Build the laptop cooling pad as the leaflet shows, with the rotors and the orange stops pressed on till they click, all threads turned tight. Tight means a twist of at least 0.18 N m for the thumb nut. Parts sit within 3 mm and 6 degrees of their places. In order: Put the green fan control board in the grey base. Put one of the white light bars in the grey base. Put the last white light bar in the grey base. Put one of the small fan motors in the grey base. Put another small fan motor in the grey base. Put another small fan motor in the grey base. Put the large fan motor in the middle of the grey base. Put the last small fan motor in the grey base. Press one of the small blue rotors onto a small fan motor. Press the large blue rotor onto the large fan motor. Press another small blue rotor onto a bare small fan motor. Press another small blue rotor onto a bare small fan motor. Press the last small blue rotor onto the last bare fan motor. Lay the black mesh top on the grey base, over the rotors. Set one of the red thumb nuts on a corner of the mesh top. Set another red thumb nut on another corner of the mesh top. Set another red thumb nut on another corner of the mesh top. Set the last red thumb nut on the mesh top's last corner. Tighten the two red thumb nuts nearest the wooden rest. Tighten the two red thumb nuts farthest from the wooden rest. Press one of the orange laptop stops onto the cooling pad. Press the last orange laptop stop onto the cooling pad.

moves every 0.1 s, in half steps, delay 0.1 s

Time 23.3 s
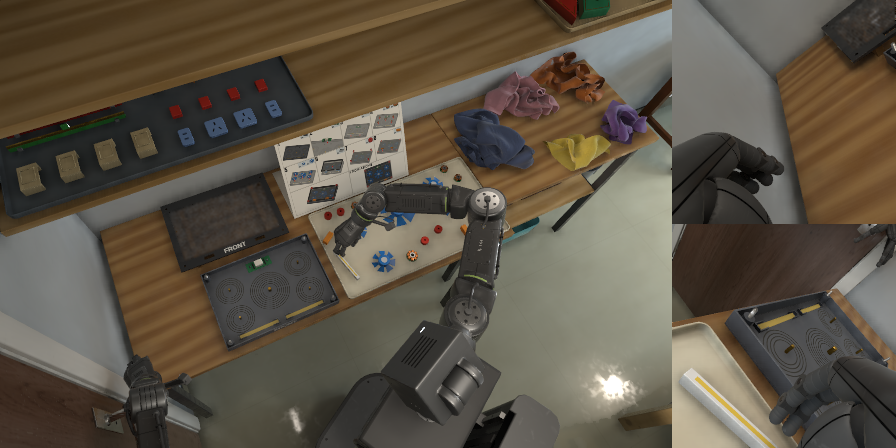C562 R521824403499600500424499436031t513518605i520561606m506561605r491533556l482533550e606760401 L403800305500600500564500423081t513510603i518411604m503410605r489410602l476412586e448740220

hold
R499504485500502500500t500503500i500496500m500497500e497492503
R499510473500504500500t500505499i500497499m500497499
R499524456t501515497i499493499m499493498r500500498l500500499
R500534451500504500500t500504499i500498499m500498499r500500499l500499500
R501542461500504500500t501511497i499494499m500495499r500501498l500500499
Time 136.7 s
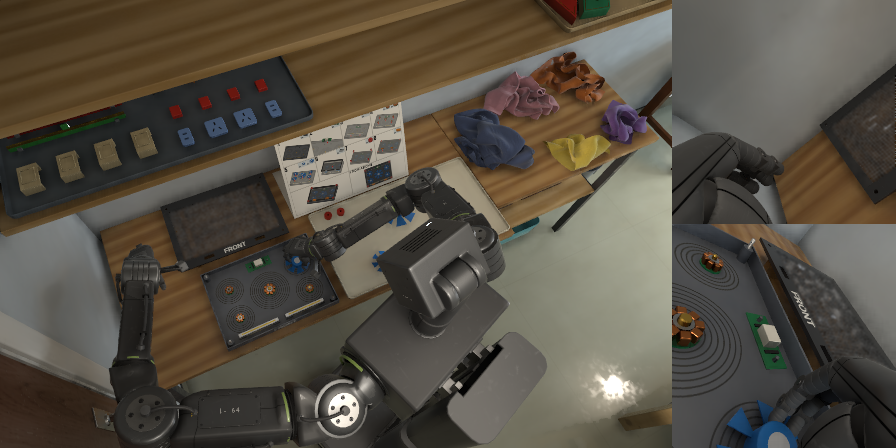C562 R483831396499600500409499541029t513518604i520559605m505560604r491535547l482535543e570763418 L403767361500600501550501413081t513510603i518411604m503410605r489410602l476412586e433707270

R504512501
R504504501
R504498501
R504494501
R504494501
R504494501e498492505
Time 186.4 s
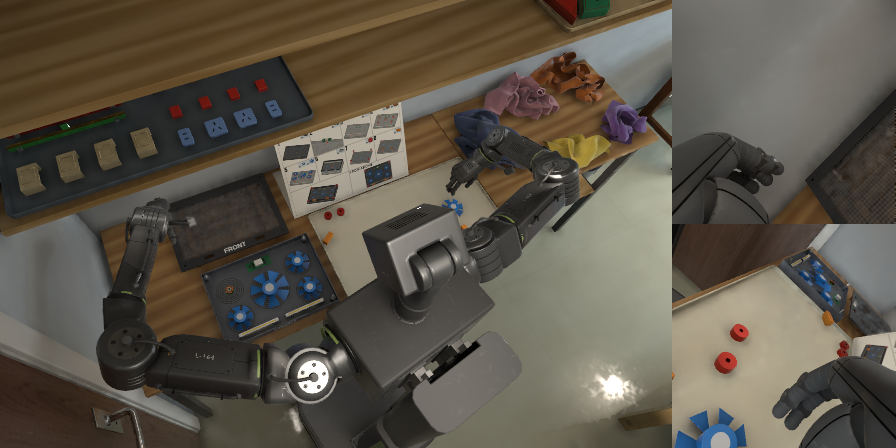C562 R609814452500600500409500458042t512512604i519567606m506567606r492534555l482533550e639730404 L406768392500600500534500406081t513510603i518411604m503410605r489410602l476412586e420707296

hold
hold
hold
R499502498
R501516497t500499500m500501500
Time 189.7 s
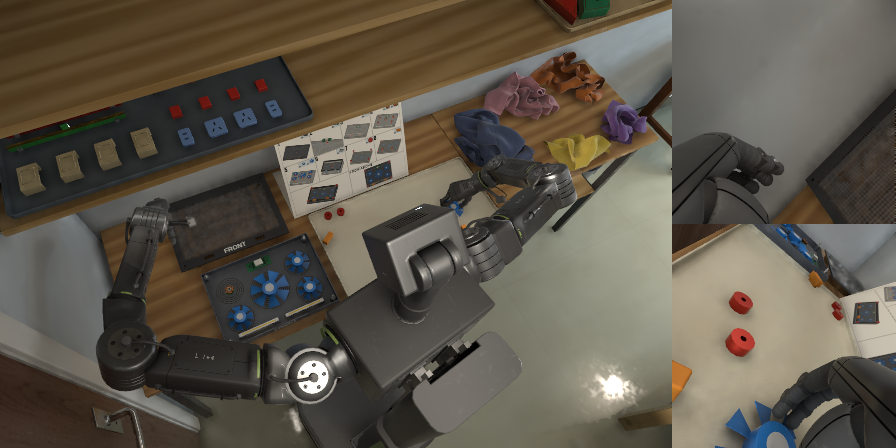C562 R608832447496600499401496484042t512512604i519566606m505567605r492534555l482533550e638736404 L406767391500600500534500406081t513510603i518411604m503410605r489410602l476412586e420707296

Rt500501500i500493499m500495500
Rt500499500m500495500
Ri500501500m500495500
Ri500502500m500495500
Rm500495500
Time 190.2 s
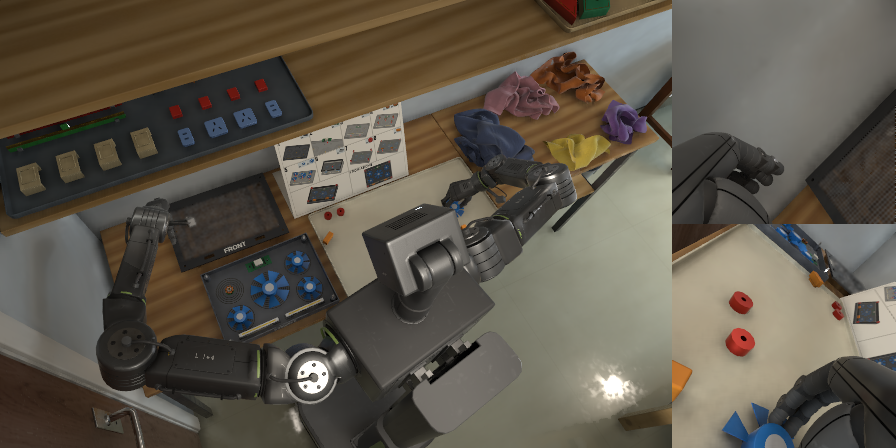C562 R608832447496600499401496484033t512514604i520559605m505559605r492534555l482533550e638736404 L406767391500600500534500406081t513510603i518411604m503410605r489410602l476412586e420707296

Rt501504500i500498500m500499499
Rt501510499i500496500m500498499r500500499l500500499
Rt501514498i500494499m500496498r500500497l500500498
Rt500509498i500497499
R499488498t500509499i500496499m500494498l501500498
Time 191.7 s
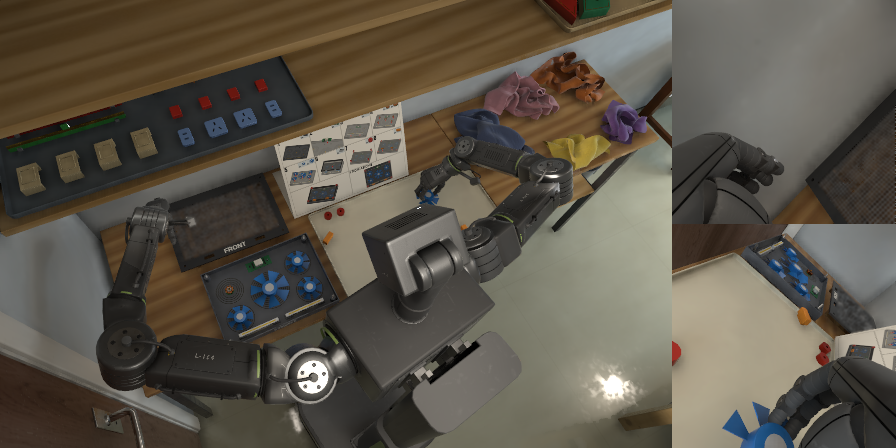C562 R581818448497600499406497465029t512515604i520557605m505557605r492534548l482534544e636734407 L406767392500600500534500406081t513510603i518411604m503410605r489410602l476412586e420707296

R359496490503476501500t501513498i499495499m500493498
R359498486502478499500
R360498481502482499500t501512498i499496499m500494498r500501499
R360498475502484499500t500513498i500495499m500493498
R362498470500486500500
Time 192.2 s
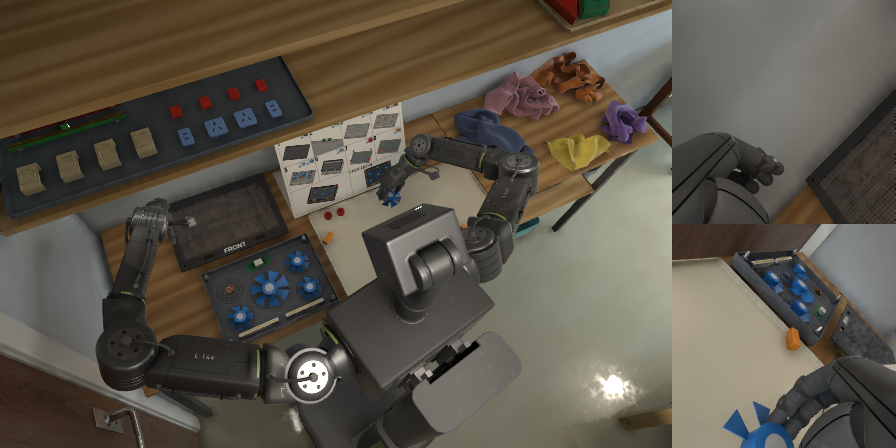C562 R551817446497600499414497449029t513516604i520557605m505557605r491535547l482535543e620743416 L406767391500600500534500406081t513510603i518411604m503410605r489410602l476412586e420707296

R365498465501488502500t500511498i500496499m500494498e407524532
R365498460501492502500t500512498i499495499m500493498
R367498453t500513498
R368496449502498499500
R370496444
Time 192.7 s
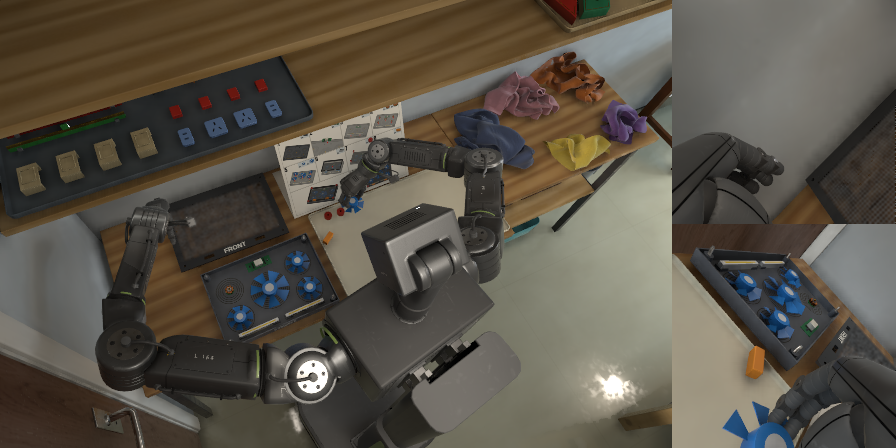C562 R521818440498600499418498443029t512516605i520557605m505557606r492536547l482535543e601748423 L406767391500600500534500406081t513510603i518411604m503410605r489410602l476412586e420707296

R373496439500502500500e401512507
R375498433500506500500e401508503
R379498428500510500500e402506498
R383498425501512502500e404506493
R385498419501514502500
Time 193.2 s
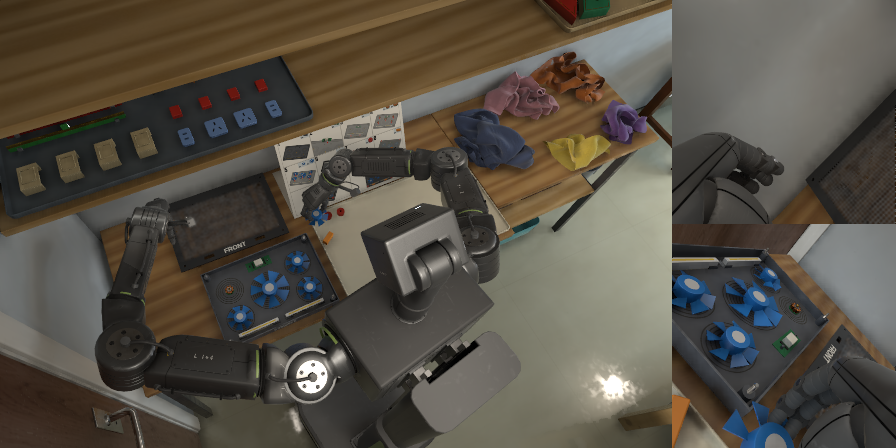C562 R494817427499600499417499444029t512516605i520557605m505557606r492536547l482535543e580751425 L405767391500600500534500406081t513510603i518411604m503410605r489410602l476412586e420707296

R388498416501516502500
R391498411500518500500
R396498407500522500500
R399498404500524500500e402494469
R401498399501526502500
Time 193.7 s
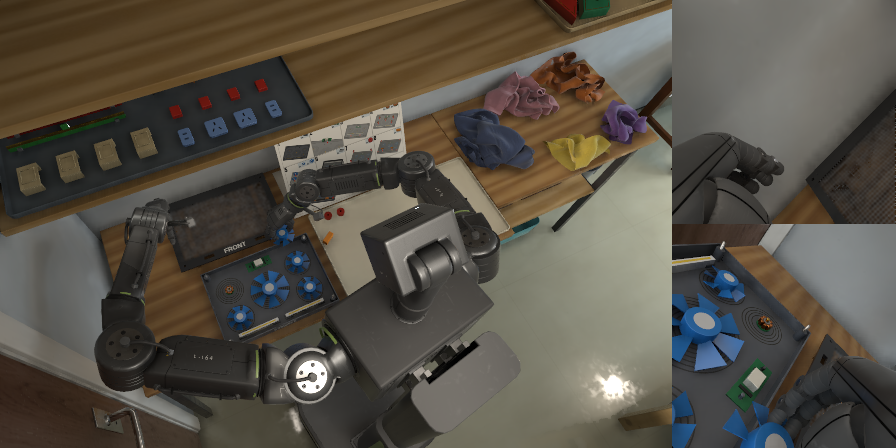C562 R469817410500600499411500455029t512516605i520557605m505557606r492536547l482535543e560752421 L405767391500600500534500406081t513510603i518411604m503410605r489410602l476412586e420707296

R404498396501528502500
R410498394501530502500
R412498393501532502500
R412504395501532502500
R416518398501532502500e421548401
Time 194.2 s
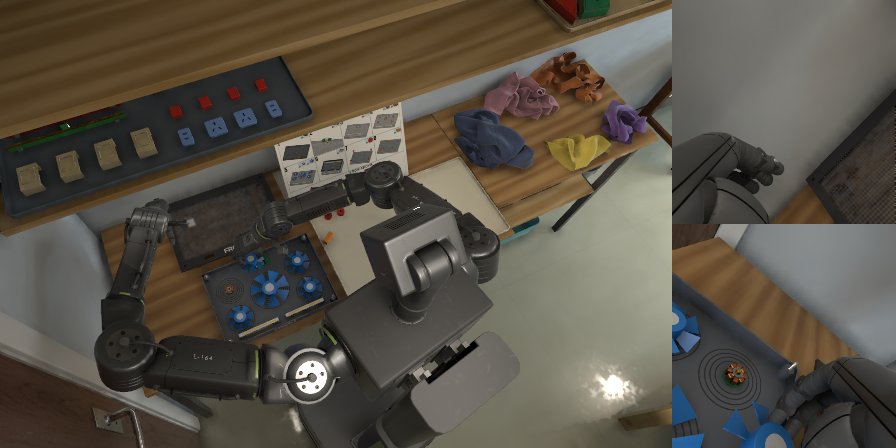C562 R448817388500600499404500474029t512516605i520557605m505557606r492536547l482535543e540751411 L405767391500600500534500406081t513510603i518411604m503410605r489410602l476412586e420707296

R432534416500526500500e439558398
R457550445500518500500
R483548474
R497532492503504501500
hold
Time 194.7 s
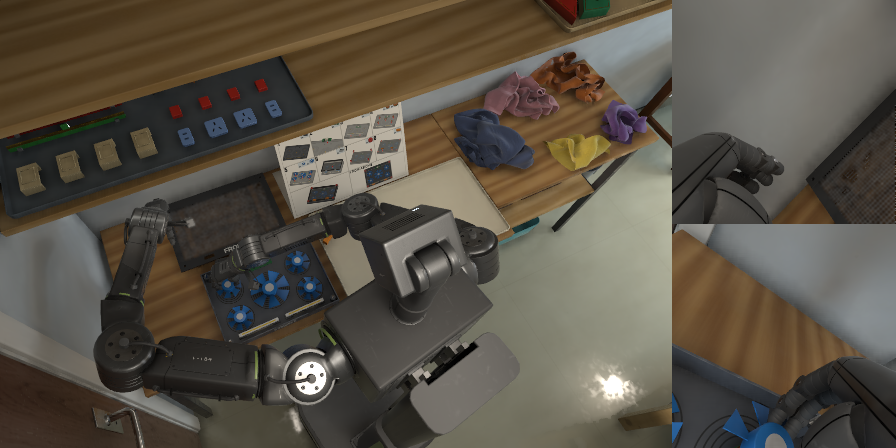C562 R434824372501600499401500490029t512516605i520557605m505557606r492536547l482535543e528760394 L405767391500600500534500406081t513510603i518411604m503410605r489410602l476412586e420707296

Rt501509499i499497500m500494498
hold
Rt501509498
hold
hold
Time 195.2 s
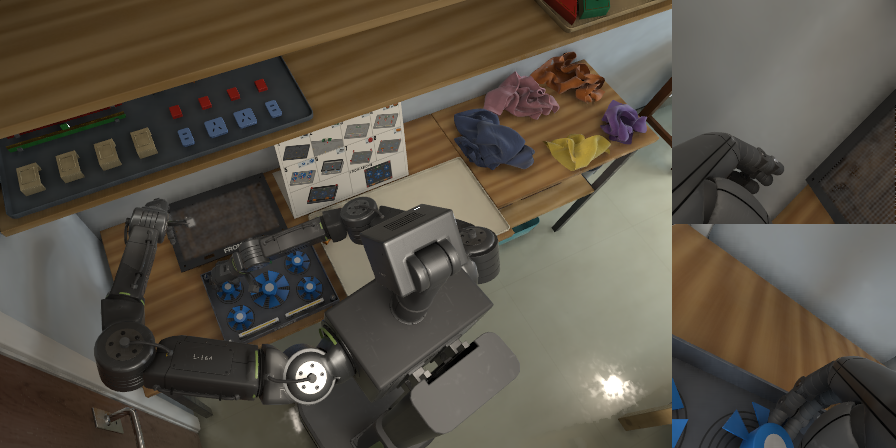C562 R434826372500600500400500490029t512516605i519558606m505557606r492536547l482535543e527761393 L405767391500600500534500406081t513510603i518411604m503410605r489410602l476412586e420707296

R504498501
R506498500
hold
hold
R504498501
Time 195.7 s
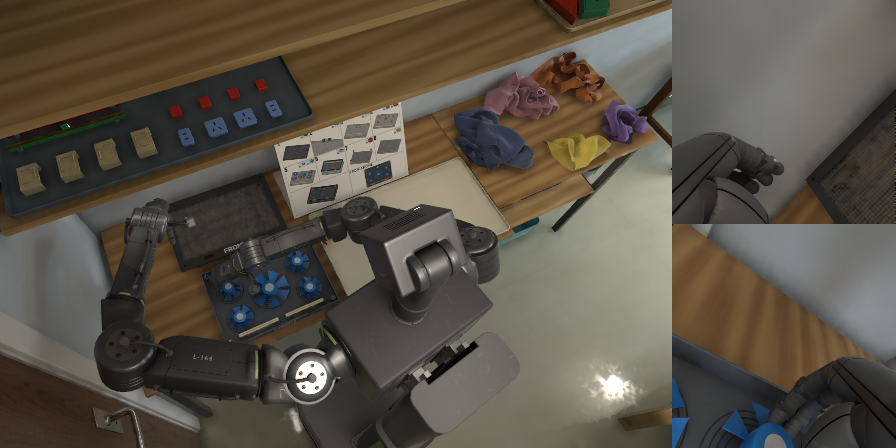C562 R435826372500600500400500490029t512516604i519558606m505557606r492536547l482535543e528761393 L405767391500600500534500406081t513510603i518411604m503410605r489410602l476412586e420707296

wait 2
R500500500499500503500
R500504500500500506500
R500506500
R503506501
R503510501t499509499i500496499
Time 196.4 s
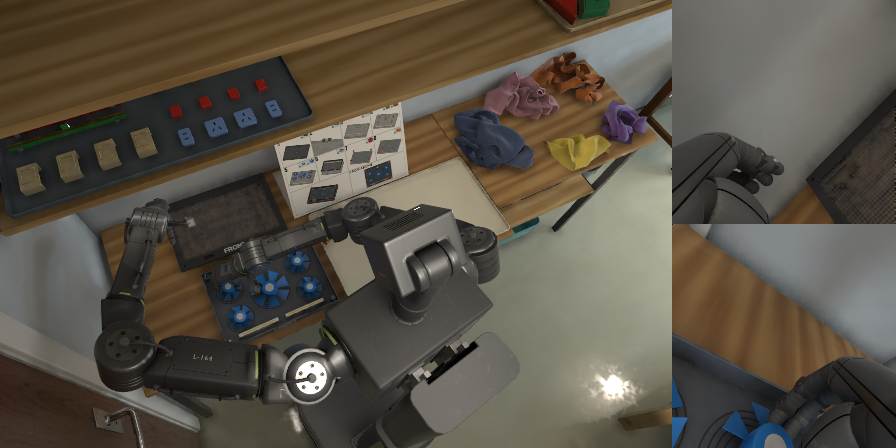C562 R434827373498600500400498490029t512516604i519558606m505557606r492536547l482535543e528762393 L405767391500600500534500406081t513510603i518411604m503410605r489410602l476412586e420707296

R502512499
R502514499
R504512499
R504508499
hold
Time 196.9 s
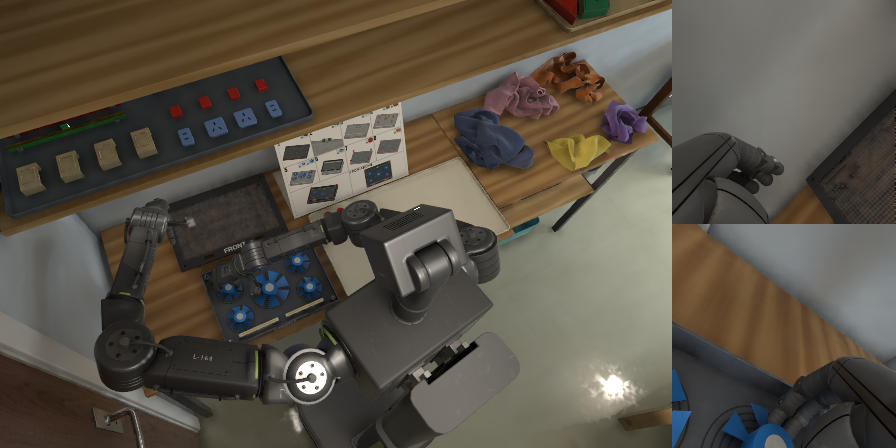C562 R434830373498600500400498490029t511515605i520557605m505557606r492536547l482535543e528763391 L405767391500600500534500406081t513510603i518411604m503410605r489410602l476412586e420707296

hold
hold
R504502499
R504506499
R504510499
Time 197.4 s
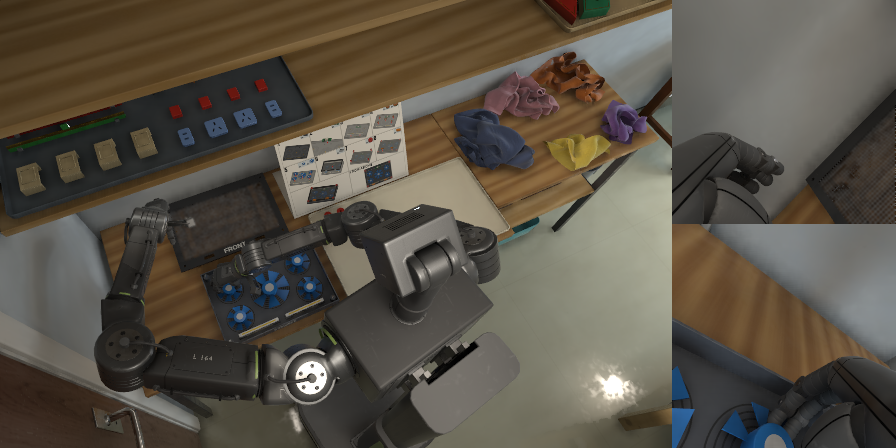C562 R434831373498600500400498490029t511515605i520557605m505557606r492536547l482535543e528763391 L405767391500600500534500406081t513510603i518411604m503410605r489410602l476412586e420707296

R504514501t501511498
R504518501t502512498i499496499e500516483
R504522501t502514498m500494498e502520480
Ri499496499
hold
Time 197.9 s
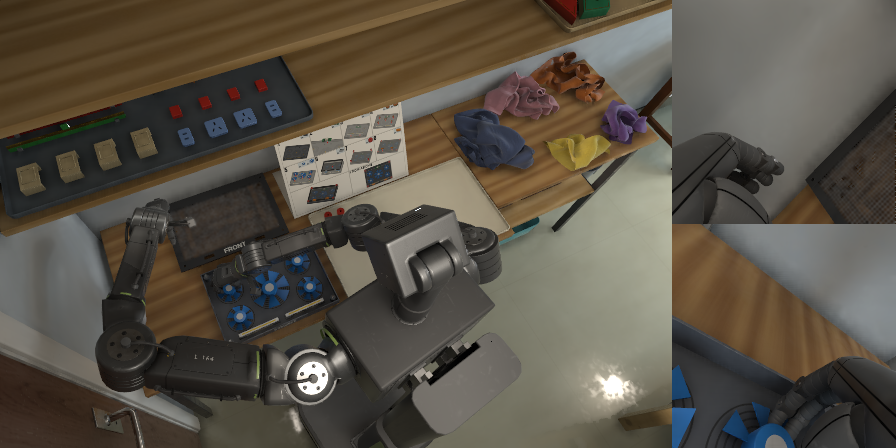C562 R434831373497600500400497490029t511515604i520557605m505556605r492536547l482535543e528765389 L406767391500600500534500406081t513510603i518411604m503410605r489410602l476412586e420707296

hold
hold
R504510501
R504502501
R504496501
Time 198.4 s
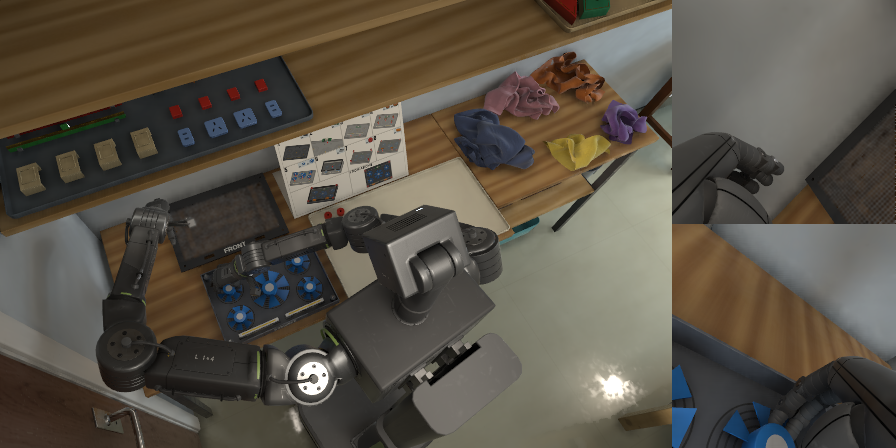C562 R434831373498600501400498490029t511515604i519557605m505556604r492536547l482535543e528765389 L406767391500600500534500406081t513510603i518411604m503410605r489410602l476412586e420707296

R504492501
hold
Rt501511498
Rt501509498i500496499
Rt501511498i500495499
Rt501512498m500493498
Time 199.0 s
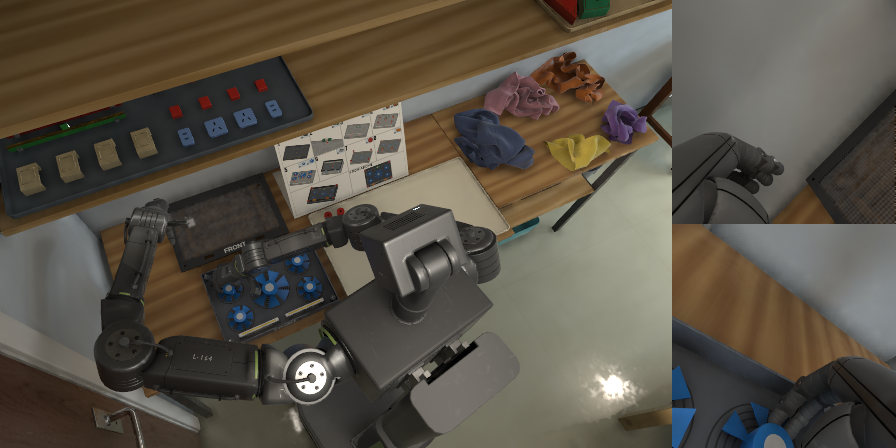C562 R434831373498600500400498490029t512516604i520557605m505557605r492536547l482535543e529765390 L405767391500600500534500406081t513510603i518411604m503410605r489410602l476412586e420707296

Rt501513498i499494499
hold
Rm500492497 Li501500500r500507501l500501501
Lm501500500r500532497l501517506
Li502500500m502500500r501553476l505544499
Lr502545460l506552476
Lr501522459l504534460
Lr501503477l501510469
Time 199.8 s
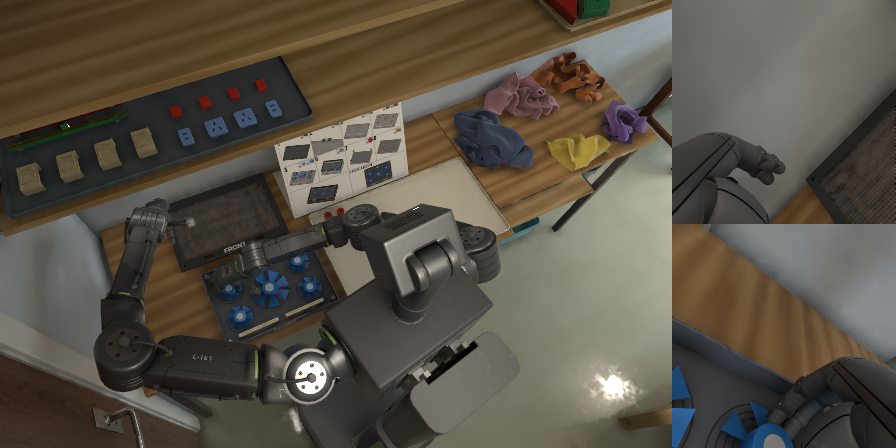C562 R434831373498600500400498490029t512516605i520557606m506557605r492536547l482535543e529765390 L405767391500600500534500406081t513510603i520411604m505410605r491463580l481457584e420707296

Lr500500492l500499485
Lr500500497
Rt500506499i500497499m500496499
Rt500501500i500500501m500499500
Rt500499500i500501500m500501500 Ll501500499
Rt500499500i500502500m500502500
Rt500498500i500502500m500502500
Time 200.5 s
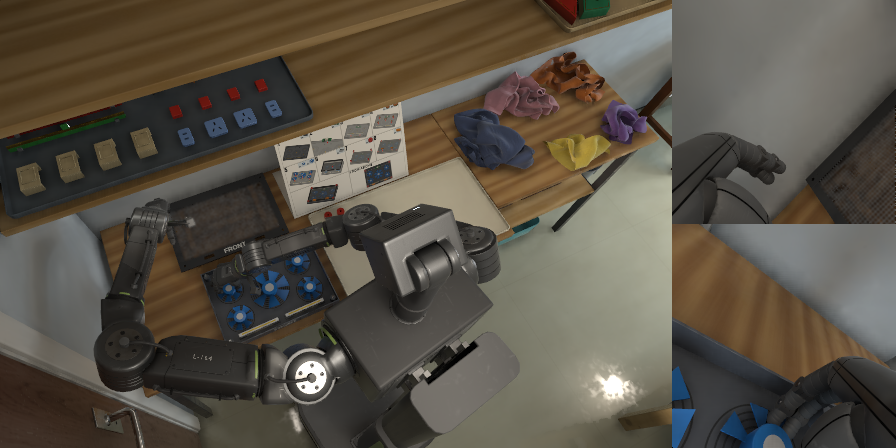C562 R434830373498600500400498490032t512514605i520558606m506559606r492536547l482535543e529765390 L405767391500600500534500406081t513511603i520411604m505410605r491467555l482467550e420707296

Rt500497500i500503500m500503500
Rt501493500i500510500m500509500r500499503l500500502
Rt501496499i500508499m500508499l500499503
Rt501499499r500499506l500498505
Rt500501500r500499504
R502486499r500500503l500500503 L502498499
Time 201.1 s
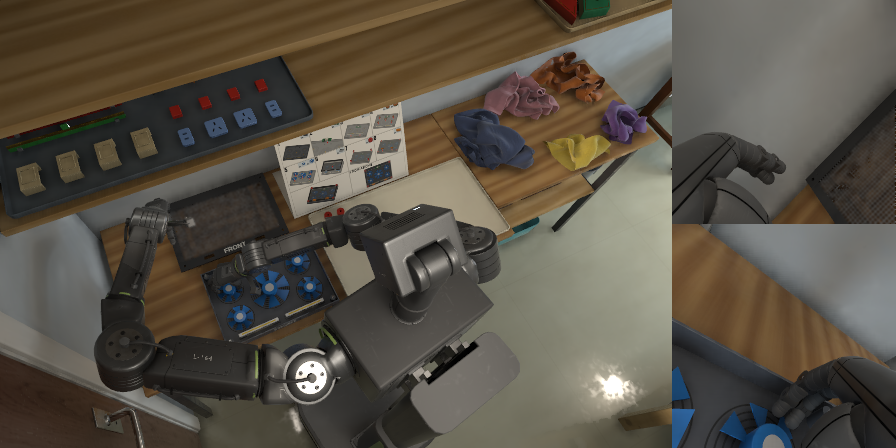C562 R434830373498600500400498490046t512509604i520568605m506568605r492535551l482534546e529765390 L405767391500600500534500406081t513511603i520411604m505410605r491467555l482467550e420707296

R502466499r500500502l501500501 L499500498500498500500
R503436501l501500501 L496500495
R504406501l500500501 L494502494502496499500
R504380501r500500501l500500501 L491502493502496499500
R504366499e496444544 L488504491502494499500
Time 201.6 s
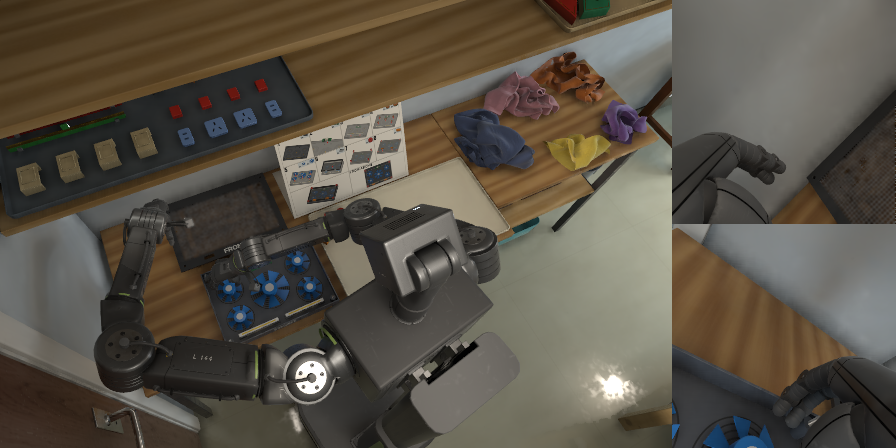C562 R434822373497600500400497491046t512510605i520568605m506568605r492534554l482533549e530762394 L404768391500600501535500406081t513511603i520411604m505410605r491467555l482467550e420708295

R504362499e493434541 L486506490502492499500
R504360499e489416540 L483506489501492497500
R505364502499504498500e489410536 L479508488501490497500
R511370507497510499500e492400537 L476508487501490497500
R519392517497520499500e501416534 L476510485501488497500
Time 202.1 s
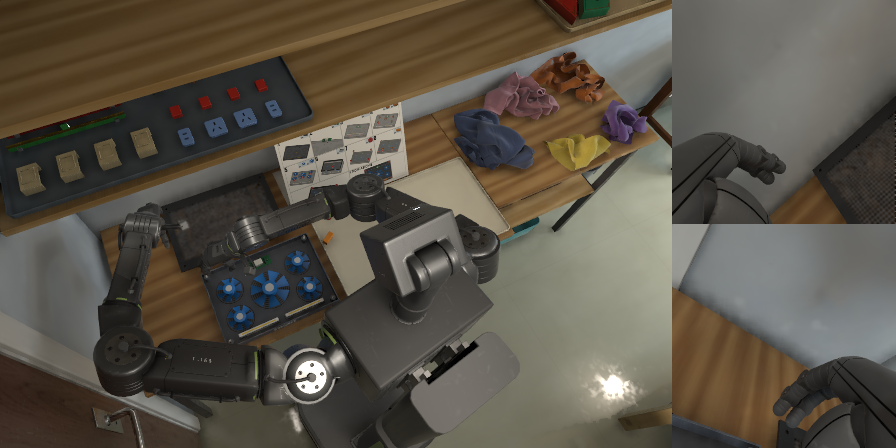C562 R434793373497600500400497491046t512510605i520568605m506568605r492534555l482533550e529748403 L401769389502600502540501408081t513511603i520411604m505410605r491467555l482467550e420709294

R527422529496532501500 L474510486501488497500
R532452537496540501500 L474510486501488497500
R535474541496546499500 L474510486504488499500
R535486541496546499500 L474510486504488499500
R535492541496548499500e519488519 L471510485503488497500
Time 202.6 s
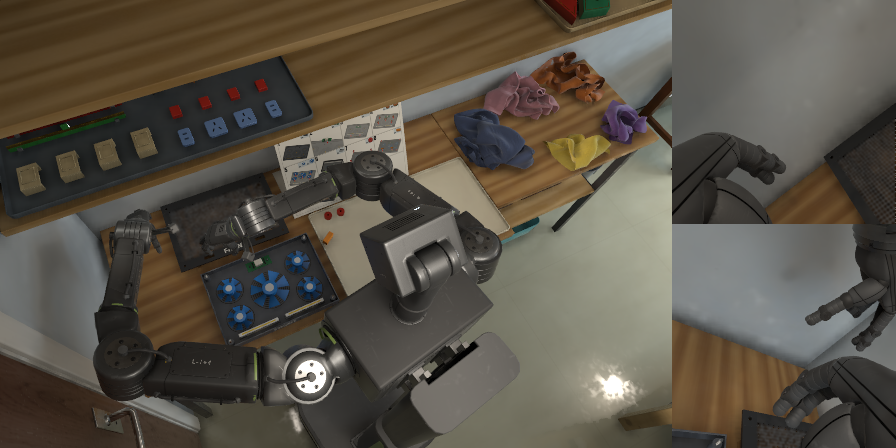C562 R439777379497600499401497514046t512510605i520568605m506568605r492534555l482533550e532737410 L394772386504600503548501412081t513511603i520411604m505410605r491467555l482467550e419711293

R535496541496546499500e517480517 L471510485501488497500
R535498541497546499500e514470516 L473510484501488497500
R535498541497546499500e512462515 L476510485501490497500
R535500541497546499500e508462512 L476508487501490497500
R535498541496546499500e511458513 L479506488501490497500
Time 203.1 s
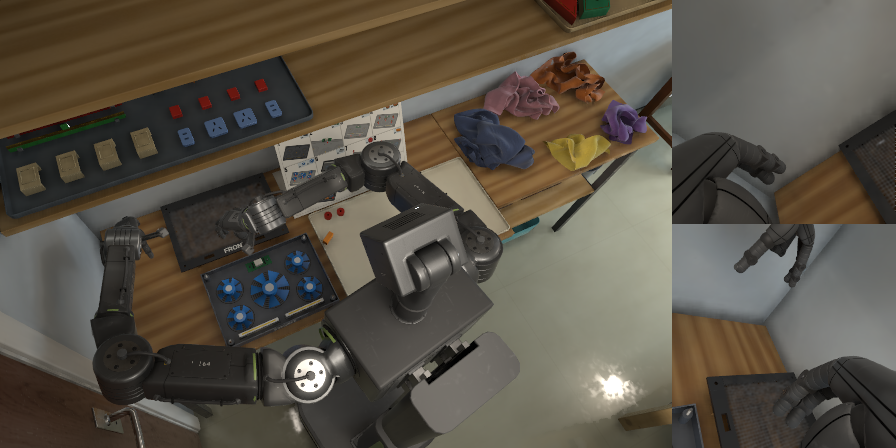C562 R446777387496600497412498547046t512510605i520568605m506568605r492534555l482533550e536732415 L388775383506600505555501417081t513511603i520411604m505410605r491467555l482467550e419712291

R535498541495546498500e507460508 L482506490502492499500
R535498541495546498500e507456508 L486506490502492499500
R533498541495546498500e506458504 L488504491502494499500
R532500537497542499500e506464504 L491504493500494500500
R525496529497534499500e502470499 L492500494500496500500
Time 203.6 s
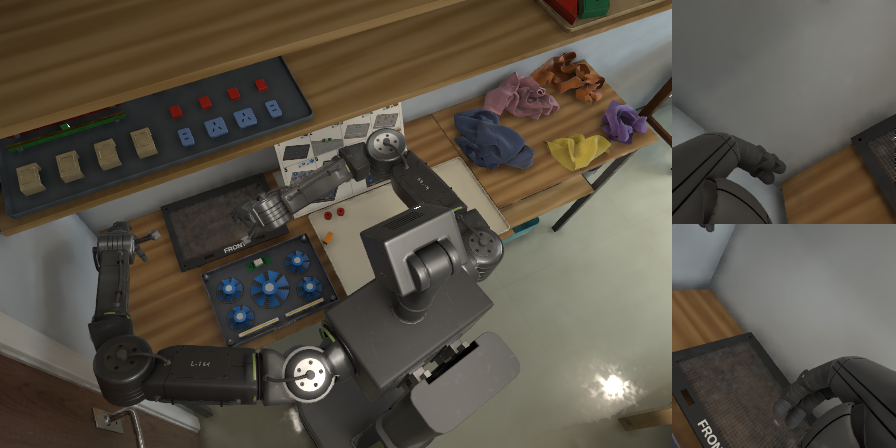C562 R453777396495600495433501574046t512510605i520568605m506568605r492534555l482533550e538724417 L384777381507600507560501420081t513511603i520411604m505410605r491467555l482467550e419713291

R519498519499522498500e499478498 Le500500506
R512500509499512498500 L499500498
hold
hold
hold
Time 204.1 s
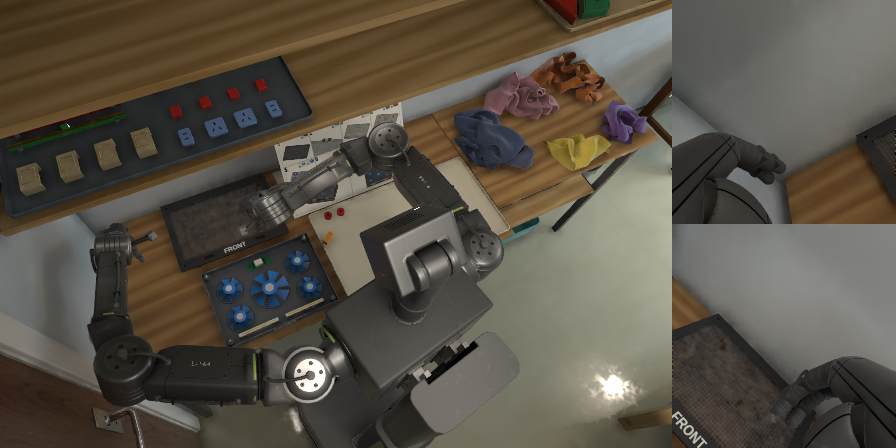C562 R456777400495600494446502584046t512510605i520568605m506568605r492534555l482533550e539719417 L382777381507600507562501421081t513511603i520411604m505410605r491467555l482467550e419713291

hold
hold
L506498500
hold
L506496500
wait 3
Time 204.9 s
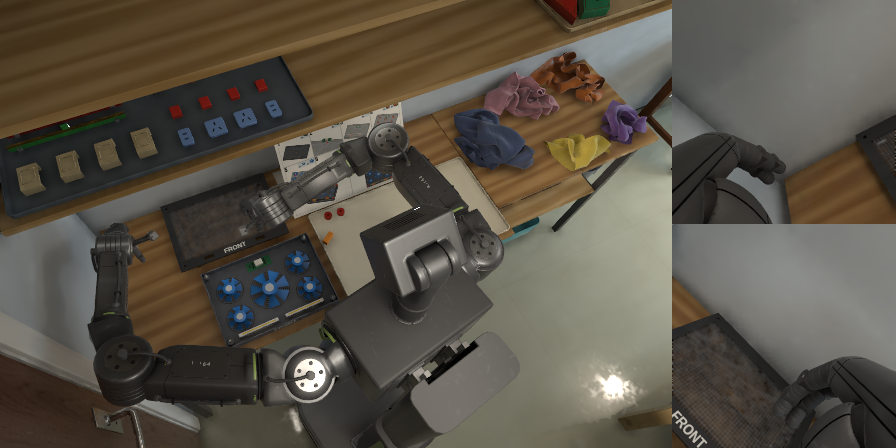C562 R456777400495600494446502584046t512510605i520568605m506568605r492534555l482533550e539719417 L382777381507600507562501421081t513511603i520411604m505410605r491467555l482467550e419713291

Rt504504500i497507500m498494500r500495499l502497500
Ri497503501m497494502
Ri498506500m498488497r500496500l501497500
Ri499505500m500488496r500497501l501498501
Ri500506500m501489496r500498502
Rm501489495
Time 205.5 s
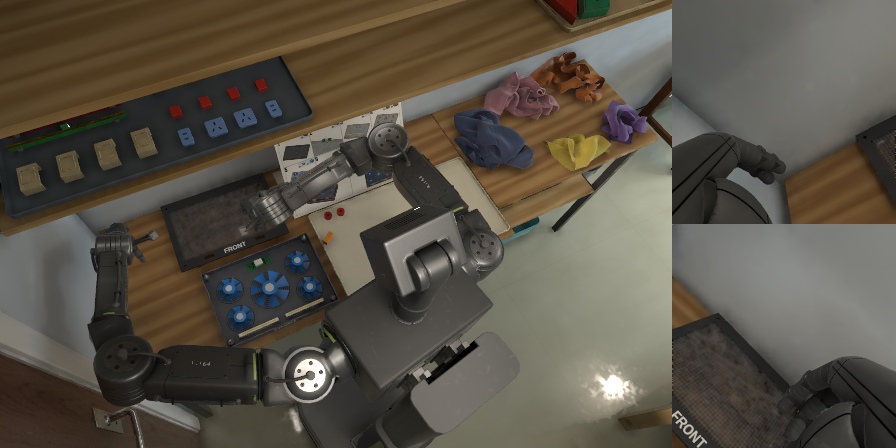C562 R456777400495600494446502584040t516513605i517575605m503556603r492529555l483529550e539719417 L382777381507600507562501421081t513511603i520411604m505410605r491467555l482467550e419713291

Ri500504500m500490494
Ri500504500m500490494
Rm500491493
Ri500504500m500491493
Ri500504499m500492492
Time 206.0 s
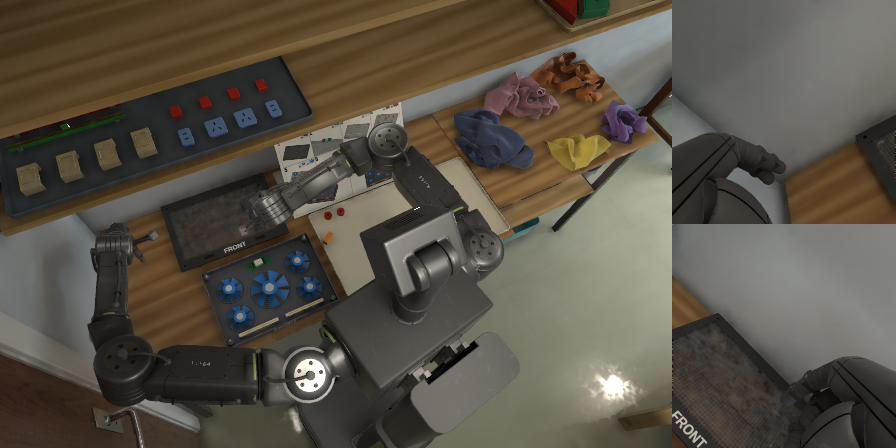C562 R456777400495600494446502584035t516514605i517583606m504540594r492528557l483528551e539719417 L382777381507600507562501421081t513511603i520411604m505410605r491467555l482467550e419713291

Ri500506498m500493492
Ri500505498m500493492
Rm500494492
R504500499m501494491 L504502499
R504510499m501496492e500512500 L504510499e499514504
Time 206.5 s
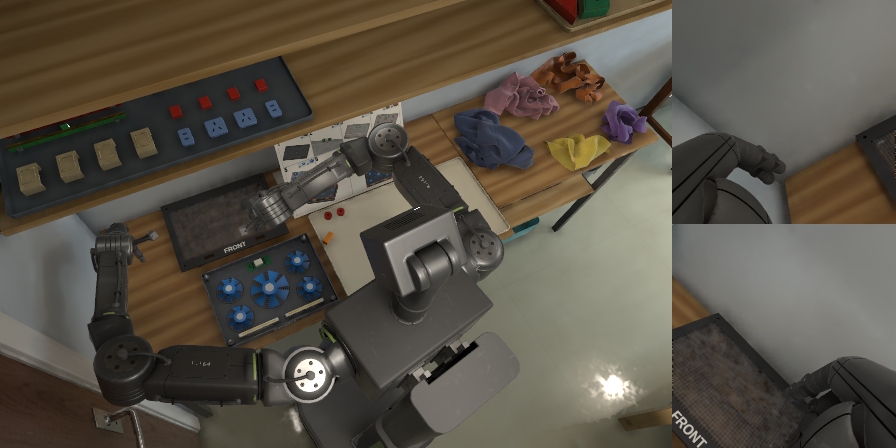C562 R456777400495600494446502584032t516513605i517588605m504528582r492528557l483528551e539719417 L382777381507600507562501421081t513511603i520411604m505410605r491467555l482467550e419713291

R504524499m500498494e500526500 L504524499e499528504
R503540501m500500496e499542498 L504538499e499542504
R503552501m500501496e497554499 L503552501e500554506
R502564499m500501497e497564499 L503562501e499560509
R502564499m500501497e497564499 L504564501e500560506
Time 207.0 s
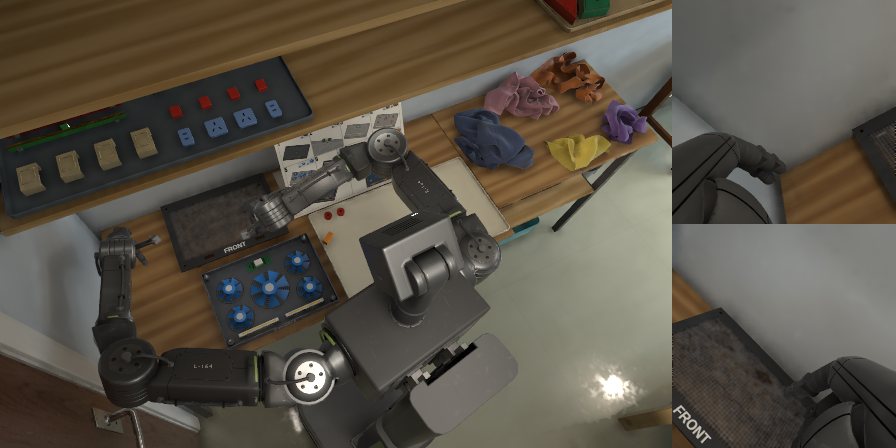C562 R456783400495600494446502584031t516513605i517589604m505525571r492528557l483528551e539725417 L382783381507600507562501421081t513511603i520411604m505410605r491467555l482467550e419719291

R504560499m500501497e497560499 L504558499e499558504
R504554499m500501497e500556500 L504552499e499556504
R504550499m500501497e500554500 L504550499e499556504
R502550499m500502497e500556500 L504550499e499556504
R503550501m500502497e500556500 L504550499e499556504
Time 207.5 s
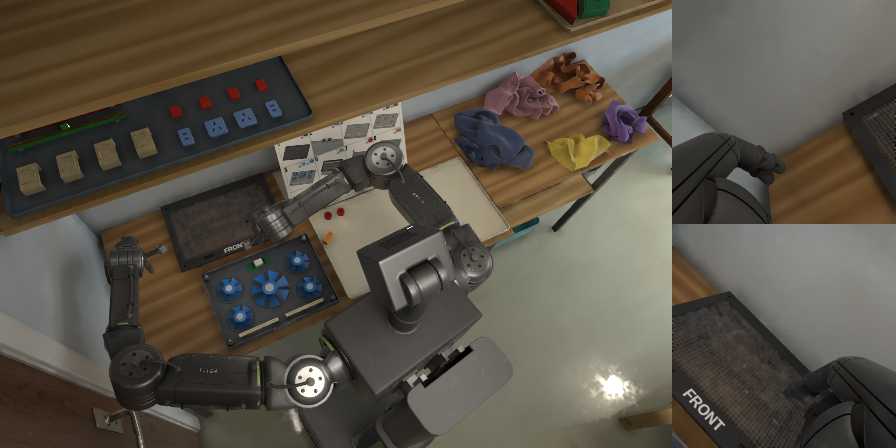C562 R456796400495600494446502584032t516514605i517589604m505527566r492528557l483528551e539737417 L382796381507600507562501421081t513511603i520411604m505410605r491467555l482467550e419731291

R503554501m500502497e500556500 L502552499e499556504
R502552499m500502497e499554498 L502550499e499554504
R504550499m500501497e497552499 L502550499e499554504
R504548499e497550499 L504548499e499550504
R504544499e500548500 L504544499e499546504
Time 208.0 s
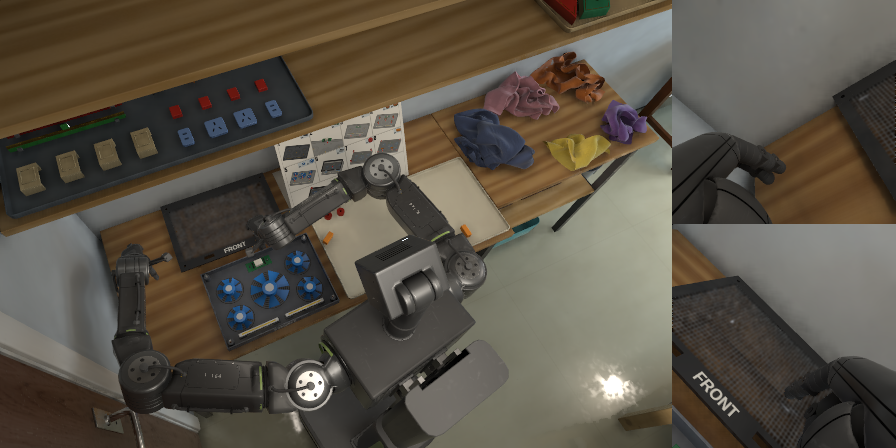C562 R456807400495600494446502584033t516514605i518589604m505530561r492528557l483528551e539749417 L382807381507600507562501421081t513511603i520411604m505410605r491467555l482467550e419743291

R502540499e499544498 L504540499e499544504
R502536499e500542500 L504536501e501544504
R502528499e500536500 L504526501e501540502
L504514499
hold
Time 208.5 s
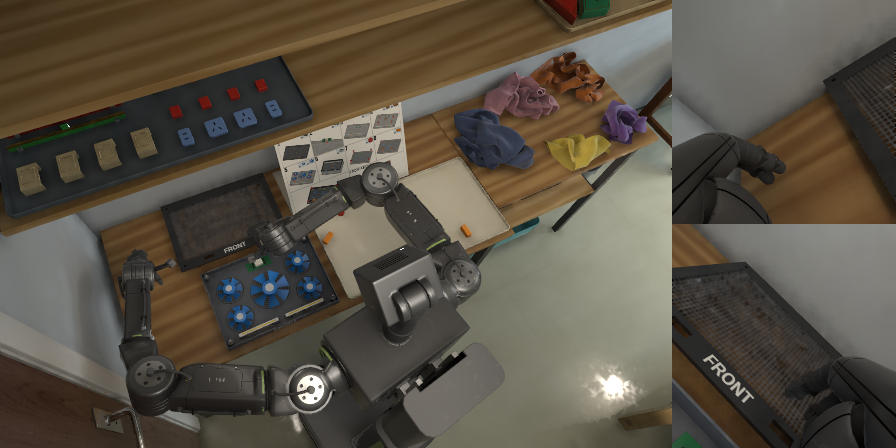C562 R456816400495600494446502584033t516514605i518590604m505530560r492528557l483528551e539758417 L382816381507600507562501421081t513511603i520411604m505410605r491467555l482467550e419752291

hold
L502500499
hold
hold
hold
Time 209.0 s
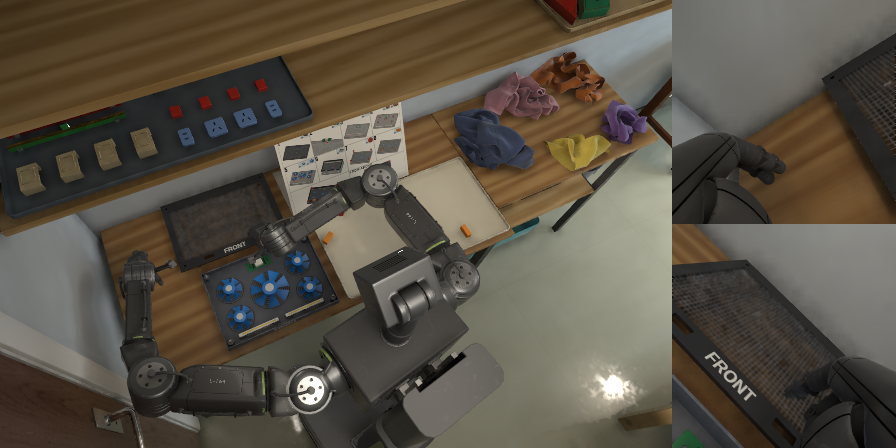C562 R456817400495600494446502584034t516514605i518590604m505530560r492528557l483528551e539759417 L382817381507600507562501421081t513511603i520411604m505410605r491467555l482467550e419753291

B500499495
B499495481
B498490463
B497487452
B497486450
B498489459
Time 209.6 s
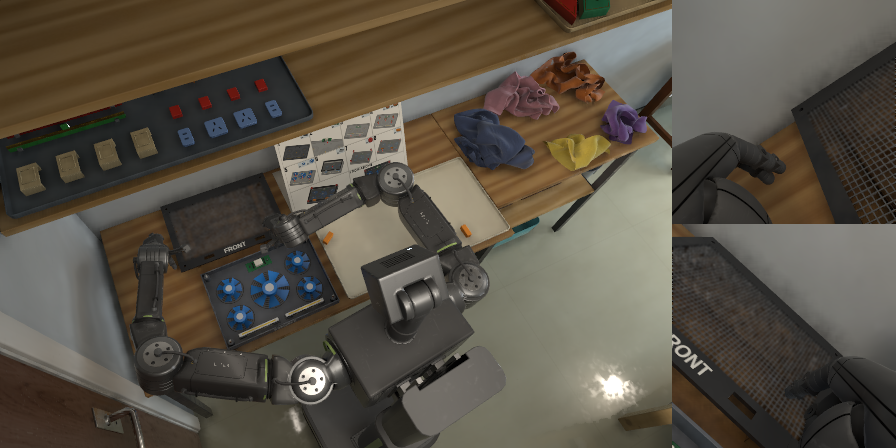C562 R468817410495600495454502589034t516514605i518590604m505530560r492528557l483528551e553759419 L393817398508600506554501416081t513511603i520411604m505410605r491467555l482467550e421753305

B499494476
hold
R497500497
hold
hold
